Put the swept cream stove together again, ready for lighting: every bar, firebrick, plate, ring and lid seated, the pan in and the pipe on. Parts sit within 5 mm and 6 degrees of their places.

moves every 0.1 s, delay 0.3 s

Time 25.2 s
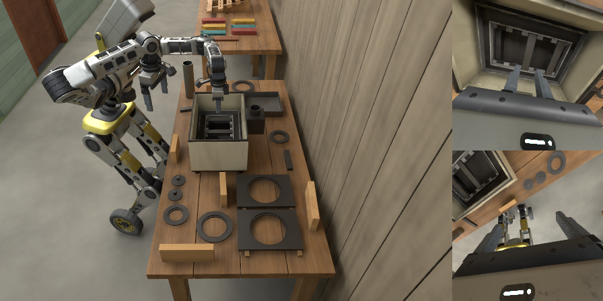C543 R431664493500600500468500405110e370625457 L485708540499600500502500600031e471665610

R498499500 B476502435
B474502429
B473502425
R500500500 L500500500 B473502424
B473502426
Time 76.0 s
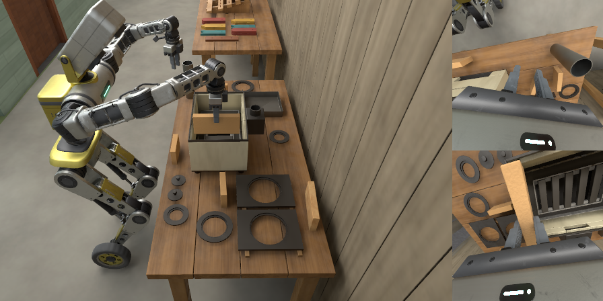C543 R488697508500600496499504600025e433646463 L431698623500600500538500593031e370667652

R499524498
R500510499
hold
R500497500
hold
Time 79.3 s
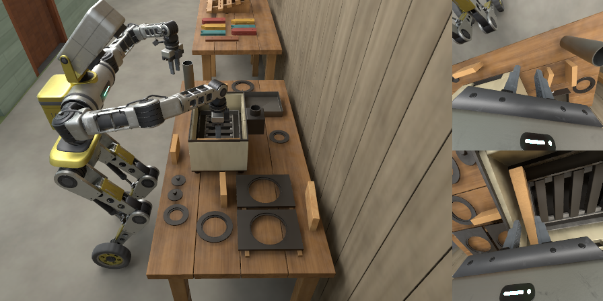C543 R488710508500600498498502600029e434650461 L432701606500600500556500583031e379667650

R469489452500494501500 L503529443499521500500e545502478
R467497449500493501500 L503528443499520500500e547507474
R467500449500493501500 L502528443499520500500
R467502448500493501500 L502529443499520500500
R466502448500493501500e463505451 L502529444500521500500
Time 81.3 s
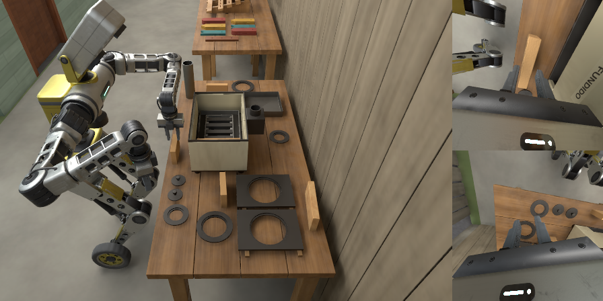C543 R433697423500600500459500591029e372665393 L436740530500600500600500502034e431682602

L501517498500501501500
L501523498
L500522499
L499515500
hold
L500501500500500499466
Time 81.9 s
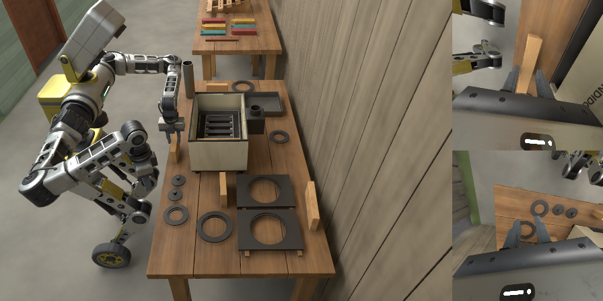C543 R433697423500600500459500591029e372665393 L436747529499600500600501501034e430686601

hold
L500500500500500500500
hold
L501494500
L501483500
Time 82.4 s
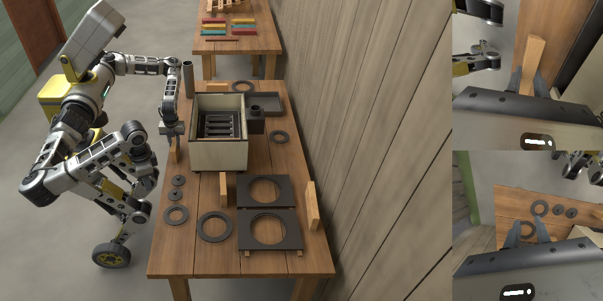C543 R433697423500600500459500591029e372665393 L436750530500600500600500501025e430687601

L505468499
L509452499
L513443499e505467499
L515439499
L516438499500500501500
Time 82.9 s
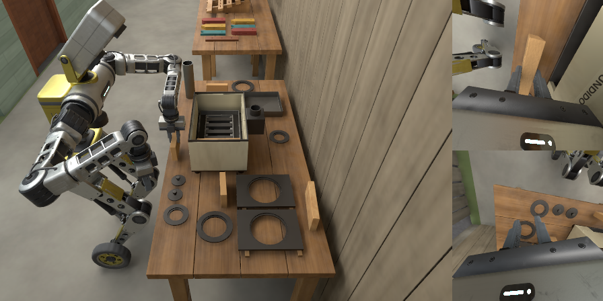C543 R433697423500600500459500591029e372665393 L438734529500600500600500501025e431681601

L517437499
L519439500e500465492
L522440499e497457492
L533452499500500500500e495457488
L548472498500500501500e498474481
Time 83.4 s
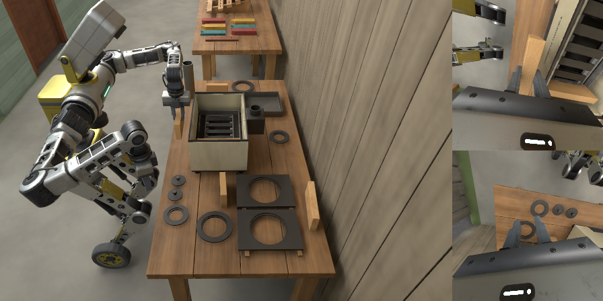C543 R433697423500600500459500591029e372665393 L448701529498600500600502501025e433662599

L548501498e504498479
L533531499e506516489
L517550500500500500500e506526498
L507554501e504528504
L501546500e503524503
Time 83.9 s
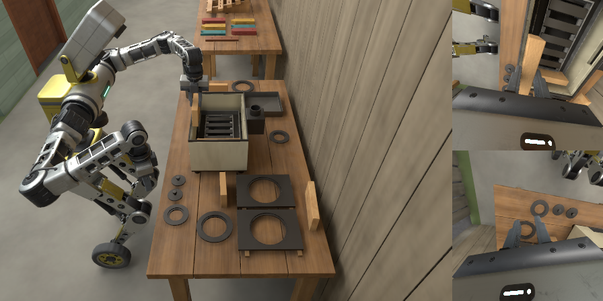C543 R433697423500600500459500591029e372665393 L467697529497600500600503501025e433654590

L499533500e501516503
L499518500e500507502
L499507500
hold
hold
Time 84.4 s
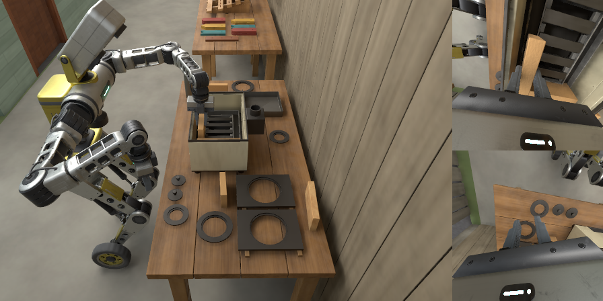C543 R433697423500600500459500591029e372665393 L469718529497600500600503501025e435664591

hold
L500503500
L499508500
L497506501
L495501501
L497501500
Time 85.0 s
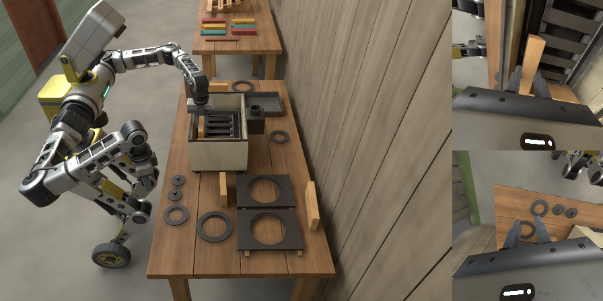C543 R433697423500600500459500591029e372665393 L469721529497600500600503501025e435666591

L500505499
L500509499
L500509499
L500507496500500499500
L500504493
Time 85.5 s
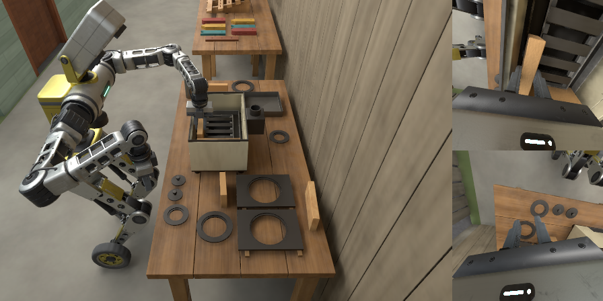C543 R433697423500600500459500591029e372665393 L468725529497600500600503501025e435667592

L500501495
L500500499
hold
hold
L500501500500500500510
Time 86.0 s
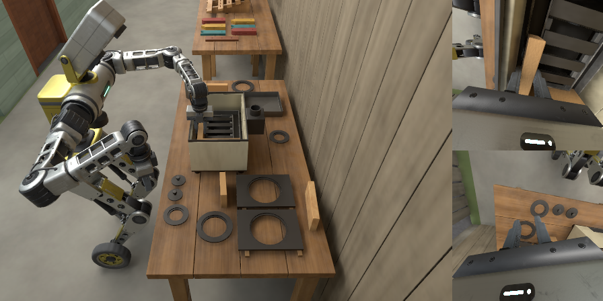C543 R433697423500600500459500591029e372665393 L468727527498600500600502501025e435669590

L500501500500500500504
R501500499 L499499500
R508500495 L499491500
R518500489 L500480500
R529500482 L500470500
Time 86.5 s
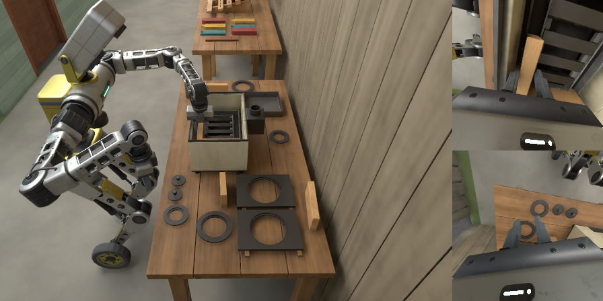C543 R434697422500600500459500591029e372665393 L468727527498600500600502501029e435669590

R537500477e522483506 L500463500
R541500474 L500466500500500499500
R541499474 L501474500500500498500
R534500478 L501486500
R525500484 L500496500
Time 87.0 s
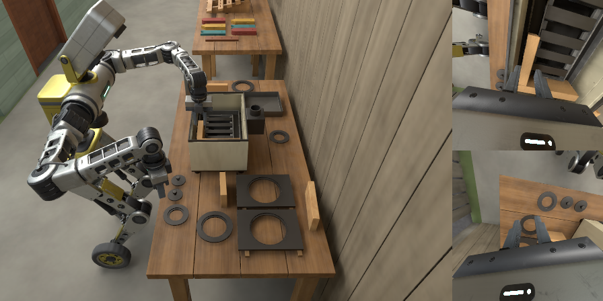C543 R452697411499600500459500591029e382658395 L468710527499600500600501501029e434661590

R513500492
hold
hold
hold
L500499500
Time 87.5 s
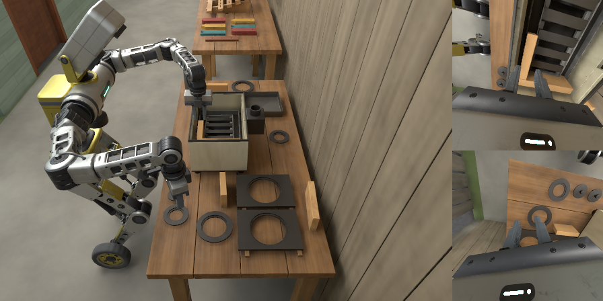C543 R461698406500600500459500591029e390655399 L468708527500600500600500501029e434659590

R500503500e499502500 Le499500500
R500508500e499507500 L500499500500500499500e499503500
R500512500e500512500 Le499506499
R500514500e500515500 Le499507499
R500516500e500517500 Le499508498
R500518500e500518500 L500499500e499509497
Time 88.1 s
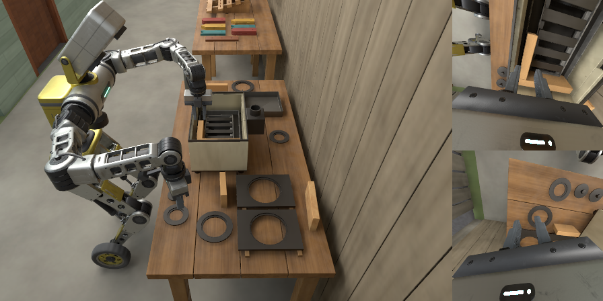C543 R461700406500600500459500591029e390658399 L468708527500600500600500501029e434660590

R500519500e499519500 Le498510497
R500519500e499520500 Le498510497
R500518500e500519500 Le498510497
R500516500e500517500 L500500500e498508497
R500514500e500514500 Le498507497
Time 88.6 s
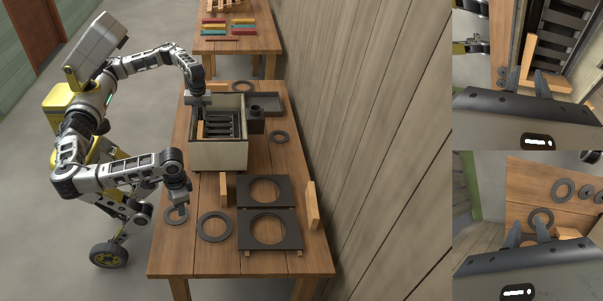C543 R461711406500600500459500591029e390668399 L468707527500600500600500501029e433665589

R500511500e500510500 L500501500
R500507500e500507500
hold
hold
hold
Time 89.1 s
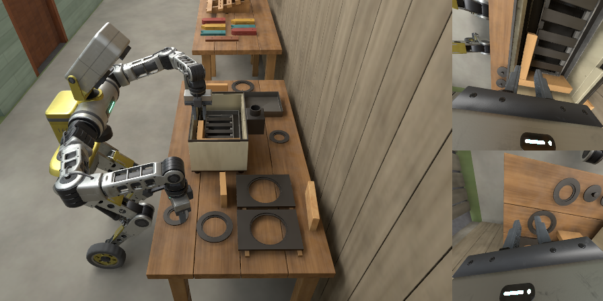C543 R461718406500600500459500591029e390675399 L468708527500600500600500501029e432669587

hold
hold
B502500506
B506500518
B511500532
R502500501 L501501501 B516501544
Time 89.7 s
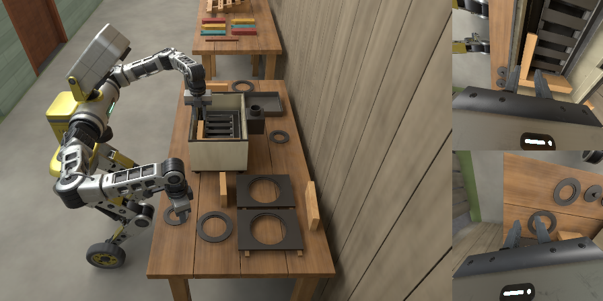C543 R461718406500600500459500591029e391675399 L468708527500600500600500502029e432669588

L500500502 B520501554
R501500501 B522501563
L500500501500499500500 B524501569
R500500501 B525502573
B526502574
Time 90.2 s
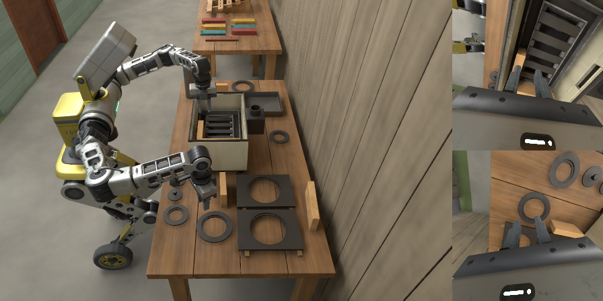C543 R486718425500600500446500584029e421675409 L474708546500600500599500517029e428669603

R500500501 B526502573
B524502569
B521501562
B518501553
L500500499 B515501542
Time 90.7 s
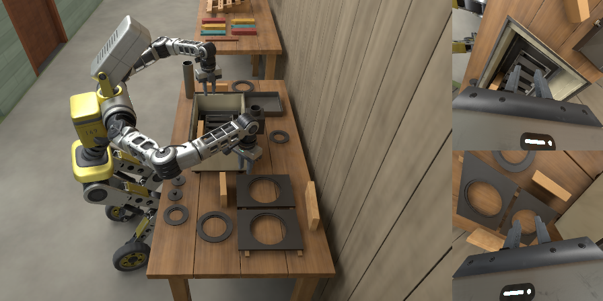C543 R521718469500600500425500566029e463675435 L476708582501600500590499544029e417669623

R500500499 B511500530
R499500498 L500500499 B505500516
R499500497 L501499498500501500500
hold
hold
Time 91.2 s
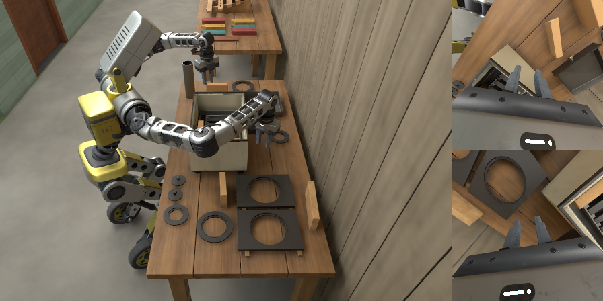C543 R536718499500600499415500552029e481675453 L473708603500600500581500559029e409669632

L500501500
hold
hold
R505496494500498498500 L493495505500498500500
R512494486500496496500 L485490511500496500500
R522499476499494493500 L472492520500493500500e472489521
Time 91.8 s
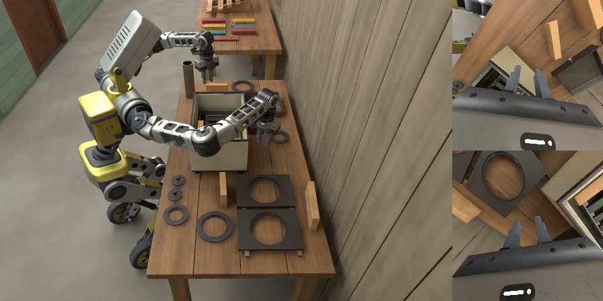C543 R535718498500600500415500552029e481675452 L473708602500600500582500558029e409669632

R531508467498492490517 L461499527500489500500e461491529
R537514460497490488500 L453504532500487500500e452500534
R540518456497489487500 L450507535500486500500e449506532
R540520455497488487500 L449509536500486501500e446509528
R540520455496488487500 L448509536499486501500e445511523
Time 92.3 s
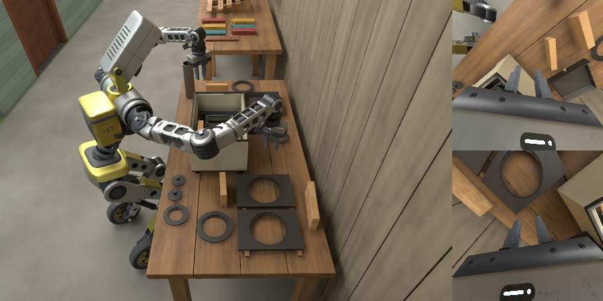C543 R546719486513599499410512543046e479678449 L459705612501600500573499568029e392666645

R541520456495489487500 L448509536499486501500e443513518
R540519457494490487500 L448510536500486501500e441515513
R537517460494490488500 L449510536500486501500e443515507
R532515465495491489500 L449509536500486501500
R525512473496494491500 L448509537500486501500
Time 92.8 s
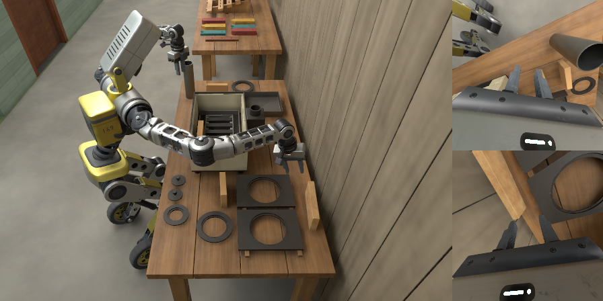C543 R569729462536593497409535521046e479682448 L430710631501600500553500585029e361673656

R517507482497496494500 L449509536500486501500
R509503492499498496500 L451509534500487501500
L456508531501488500500
L465506525501491500500
L475504518500493501500
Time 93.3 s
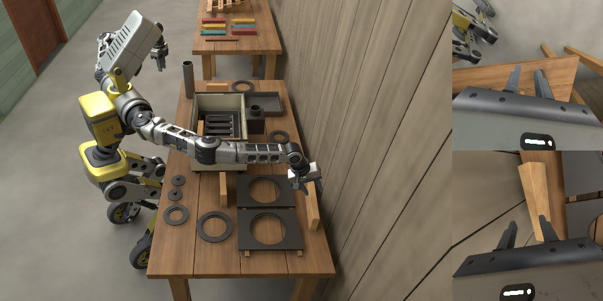C543 R582735447550586496414551507046e482685452 L399716652500600499526501597029e331683653

L487503509
L496501503
hold
hold
hold
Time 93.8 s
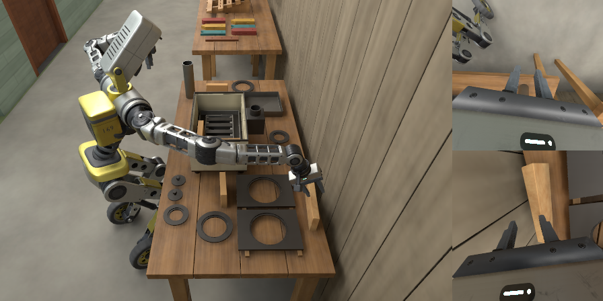C543 R582735447551586496414551507046e482685452 L388718660500600500516500599029e321687649

hold
R501509500
R501519500
R500526500
R500527500500500501500
R501522500
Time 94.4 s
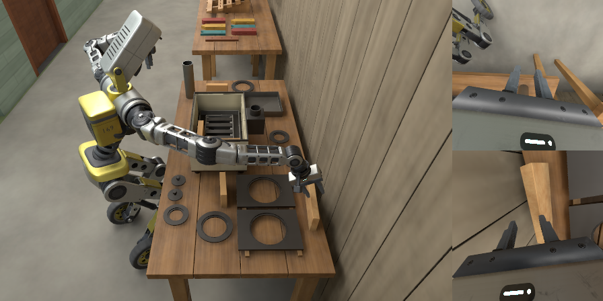C543 R583740447551586496414551507046e483687452 L388718660500600500516500599029e321687649

R500516501500500500496
R494507501
R488502501500500500494
R485500501
R484503501500500501491
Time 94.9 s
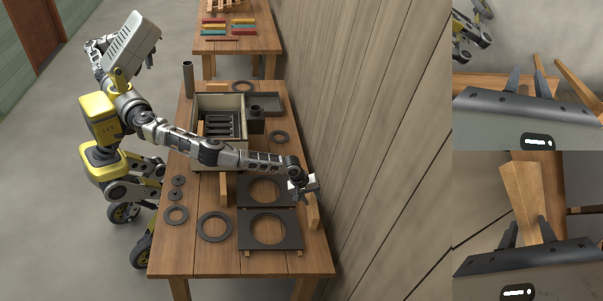C543 R581749448551586496414551507037e483690453 L388718660500600500516500599029e321687649

R485503501
R487504501
hold
R498499500
R500499500
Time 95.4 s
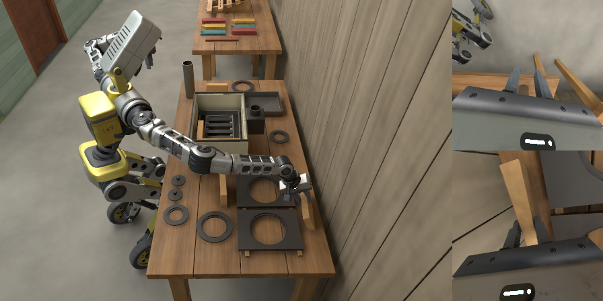C543 R574751448550587496414550507028e476689443 L388718660500600500516500599029e321687649

R500499500500500500472
hold
hold
hold
hold
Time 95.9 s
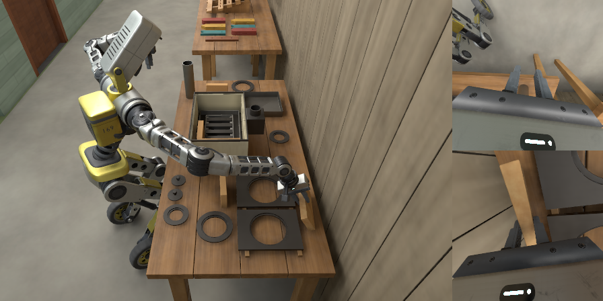C543 R574751448550587496414550507025e476689443 L388718660500600500516500599029e321687649

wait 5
R498489502
R495477507501502501500
R490463518503504500500
R483455527505507501500
R478452534506510502500
R475453540507511503500
R474455543507511503500
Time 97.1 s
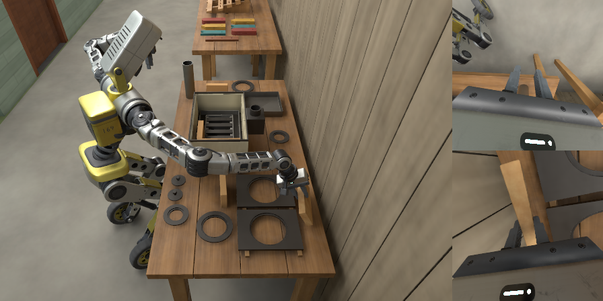C543 R569738455547588496413547515025e473688440 L388718660500600500516500599029e321687649

R473456543507512503500
R472456543507513503500e506486508
R472456544507512503500e507481510
R472455544506512503500e510481514
R472457544506513504500e512481518
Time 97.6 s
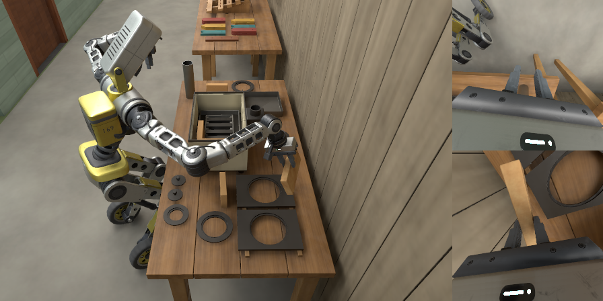C543 R556718474540592497415538537025e474684441 L388718660500600500516500599029e321687649

R471460546506513504500e511477520
R470462547506513504500e510475522
R468466549505514505500e510474526
R467472551505516505500e510476529
R465479553506516505500e509479529
